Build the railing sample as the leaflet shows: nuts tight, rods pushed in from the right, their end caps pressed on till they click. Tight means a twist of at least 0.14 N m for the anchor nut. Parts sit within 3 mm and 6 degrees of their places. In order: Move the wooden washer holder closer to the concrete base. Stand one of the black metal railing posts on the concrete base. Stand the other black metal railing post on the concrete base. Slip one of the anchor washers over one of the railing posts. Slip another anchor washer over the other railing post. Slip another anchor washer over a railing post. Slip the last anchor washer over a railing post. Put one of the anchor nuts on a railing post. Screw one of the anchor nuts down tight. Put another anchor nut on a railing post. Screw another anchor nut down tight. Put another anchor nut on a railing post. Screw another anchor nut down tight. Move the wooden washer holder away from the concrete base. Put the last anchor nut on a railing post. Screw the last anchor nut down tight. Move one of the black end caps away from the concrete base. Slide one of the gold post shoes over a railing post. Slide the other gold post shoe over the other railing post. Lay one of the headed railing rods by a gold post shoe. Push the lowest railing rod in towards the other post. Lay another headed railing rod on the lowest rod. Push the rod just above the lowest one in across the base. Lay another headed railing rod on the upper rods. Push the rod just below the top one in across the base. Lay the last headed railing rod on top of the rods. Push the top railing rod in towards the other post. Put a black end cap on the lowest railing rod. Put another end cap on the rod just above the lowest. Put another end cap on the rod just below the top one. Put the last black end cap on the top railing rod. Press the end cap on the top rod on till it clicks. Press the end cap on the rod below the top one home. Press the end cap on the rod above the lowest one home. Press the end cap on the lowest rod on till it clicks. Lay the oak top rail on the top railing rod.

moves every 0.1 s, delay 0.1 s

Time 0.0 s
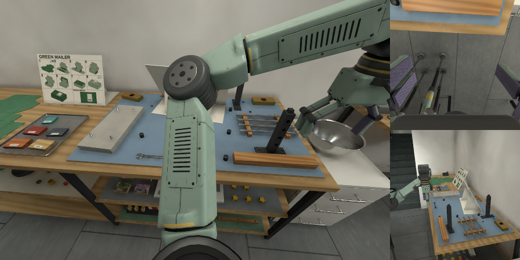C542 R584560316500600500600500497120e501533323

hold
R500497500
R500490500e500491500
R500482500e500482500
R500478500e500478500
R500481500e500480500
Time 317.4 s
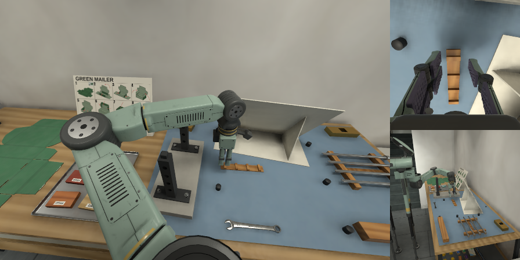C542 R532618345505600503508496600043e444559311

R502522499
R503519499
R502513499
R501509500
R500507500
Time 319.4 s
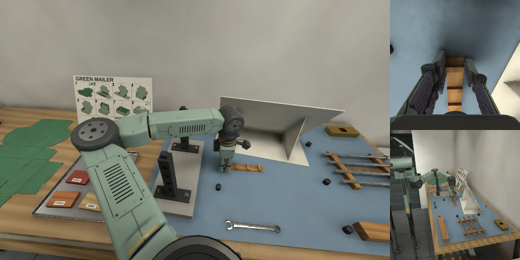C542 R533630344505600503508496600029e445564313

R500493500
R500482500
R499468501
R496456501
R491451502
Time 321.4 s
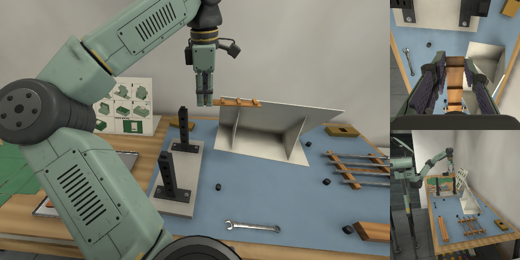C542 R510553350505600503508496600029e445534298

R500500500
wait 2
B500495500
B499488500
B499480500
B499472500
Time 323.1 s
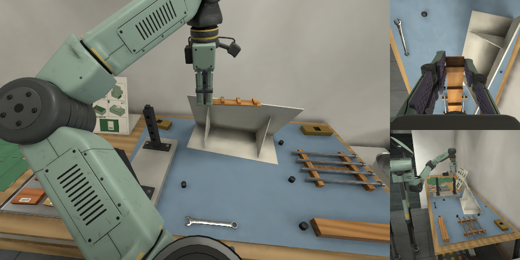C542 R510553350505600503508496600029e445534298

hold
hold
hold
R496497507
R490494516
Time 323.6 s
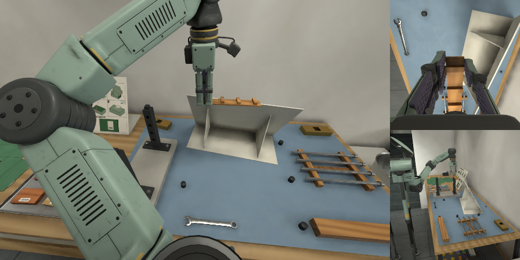C542 R510553350505600503508496600029e445534297

R483491528
R478487539501500500500
R475487545502499500500
R475490547e520493512
R478497549503500500500
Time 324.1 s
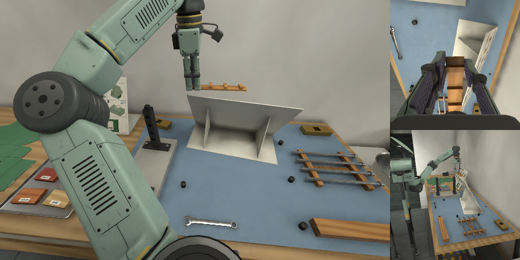C542 R500547366506600503508496600029e450533303

R482506551504500499500
R486518550504499499500
R490526549504499499500
R494532543
R496539538503500499500
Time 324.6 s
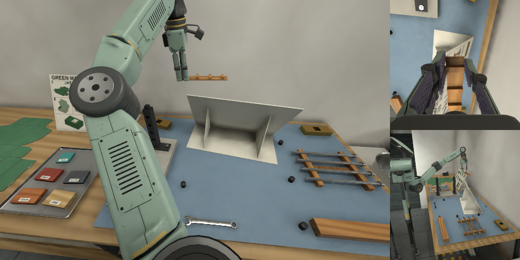C542 R491553393509599507507493599029e462536314

R498544533
R498547528
R500550524
R500549521
R501543517
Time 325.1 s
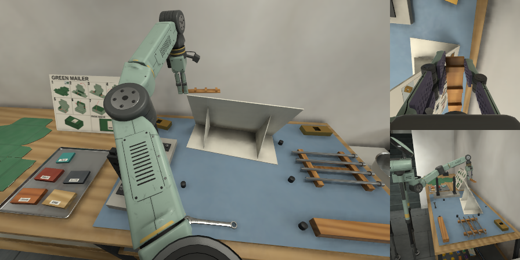C542 R489574409510599509507491599029e467548322

R501534513
R501523509
R500513506
hold
R500501501
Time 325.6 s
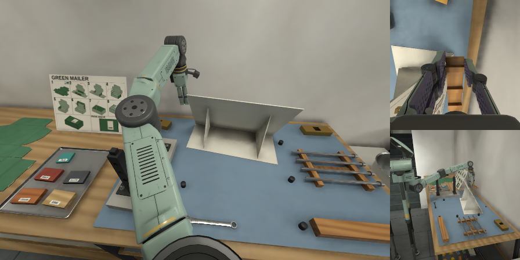C542 R490593417509599509507490599029e468556325

R500500500
hold
hold
Re500493498
Re500486495
R500499500e502483495
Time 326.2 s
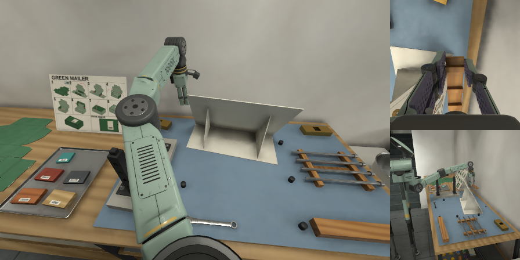C542 R490594417509599509507490599029e468555325

Re503483495
Re505483496
Re506484496
Re506485495
Re506486496
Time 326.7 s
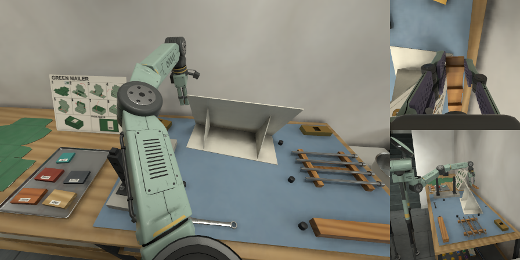C542 R490594417509599509507490599029e470546323

Re508487497
Re508489497
hold
hold
hold
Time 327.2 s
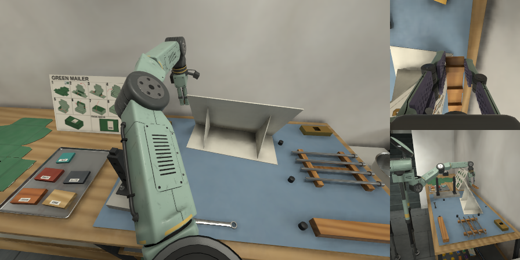C542 R490593417509599510507490599029e473540321

R500507502
R500517505e497514505
R501529510
R501537513
R502541513501501499500
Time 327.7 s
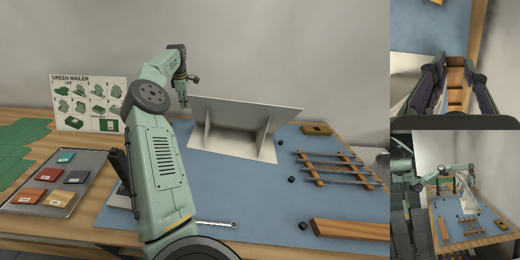C542 R490602420510599509507490599029e473546324

R501539513
R500535511
R501529508
R500524505
R500521503500500500500
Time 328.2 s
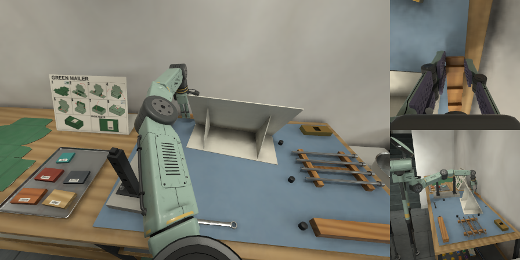C542 R490622425511599510507490599029e476559329

R500517501
R501512500
R500505500
hold
hold
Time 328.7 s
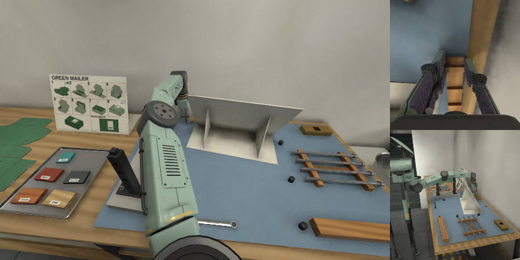C542 R490628426511599510507490599029e477563330

hold
R500501499500500501500
R499502499499500501500
R499502500499500502500
R499503500499500502500
hold
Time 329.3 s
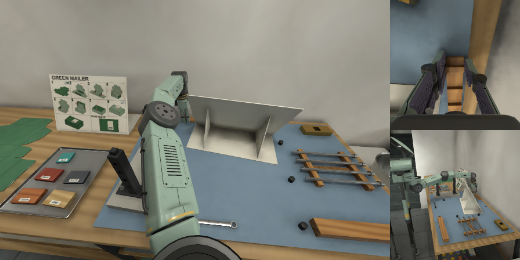C542 R490629426508599509508491599029e478563330

hold
R500501500
hold
hold
R500501500500500500513
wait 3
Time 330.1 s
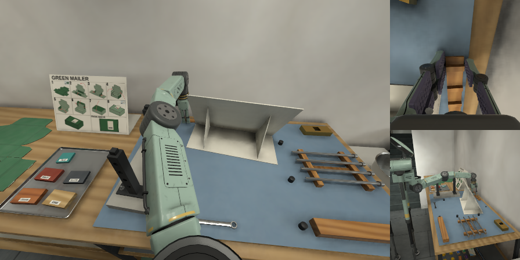C542 R490629426507599508508491599035e478564331

hold
hold
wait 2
R498494499
R497485499
R496473499502500500500
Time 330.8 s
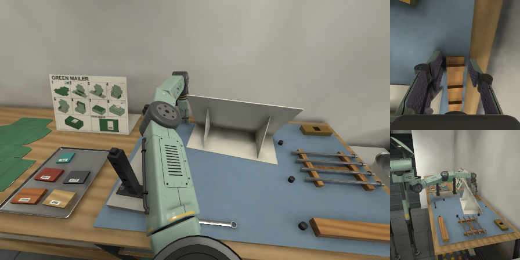C542 R490629425507599508508491599042e478563330

R496466499505500500500
R497463500511500499500
R499466501515500498500
R500466501517500498500e463471470
R501466501518500498500e463481472
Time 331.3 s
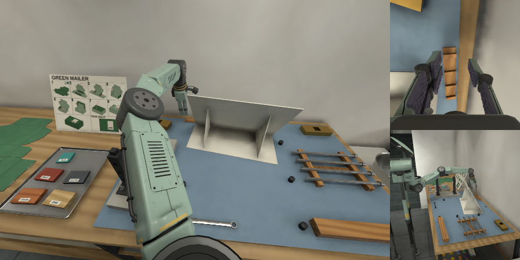C542 R488612425508597523507477597042e467549323

R500466501518500498500e465489473
R500467501518500498472e469495475
R501469502517501498500e473500479
R501471501515501498500e476504482
R500478501511500499500e483506488
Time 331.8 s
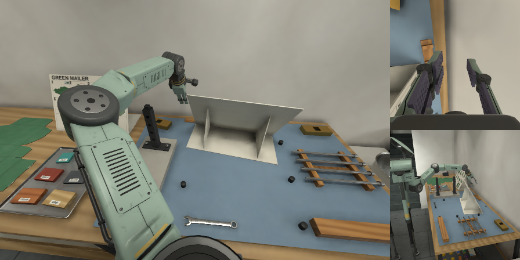C542 R488594426511584554507446584035e450543309

R500487501507500499500e490505493
Re495503497
R499499500501500500500
hold
hold
